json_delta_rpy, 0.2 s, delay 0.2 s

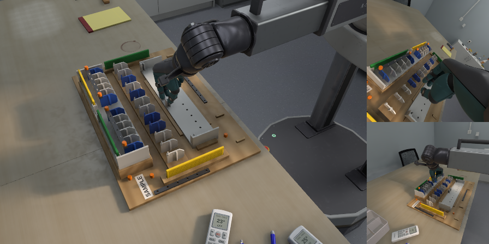R 759 -22 217, 0 0 -100, 18 -98 0, 10, tips 15 35 122, 24 60 122, 6 61 123, -9 31 78, -19 32 71. Base. Camera 1000 550 774, -31 -62 -73, -89 46 -1

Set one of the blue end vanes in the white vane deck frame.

{"arm": {"position": {"x": 6.2, "y": -15.3, "z": -30.9}, "rotation": {"roll": 0.1, "pitch": -0.4, "yaw": -2.0}}}
